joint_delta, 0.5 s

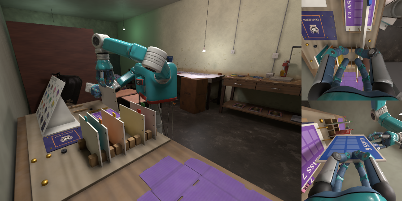R joints 62 4 -36 63 122 -63 -22, 443 170 173, -35 94 -2, 73 28 62, 3, tips 0 -7 122, 7 0 123, 0 10 123, -10 0 122. L joints 94 82 -62 104 -68 106 -67, 416 346 263, 0 -1 -100, -41 -91 1, 24, tips 0 19 123, 19 0 123, 0 -19 123, -19 0 123. Torso joints 405. Base. Camera 452 1148 410, -32 -90 -30, -94 34 -1

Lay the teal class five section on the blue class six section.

R498532459481579502813497t500524482i468500471m500466471r533500472 L447522475310418496260501t500500499i501500500m500499500r500500500 B500500500
